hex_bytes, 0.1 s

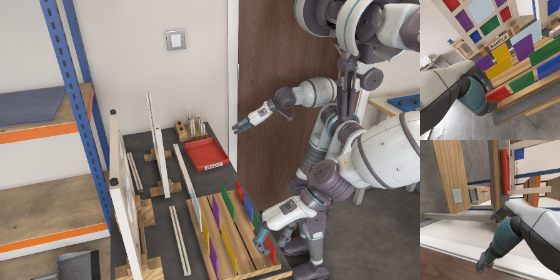R 160 794 1412, -45 69 57, -78 1 -62, 119, tips 21 -14 152, 30 130 154, 6 130 154. L 151 714 589, -9 100 -2, 96 9 27, 32, tips 22 -32 153, 30 -84 154, 6 -84 154. Base. Camera 774, -2 53 85, 100 4 0

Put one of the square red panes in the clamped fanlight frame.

8008008008008008000008008008008008008008008008007FB802810800800800BBA800800800800800800800800800800800800
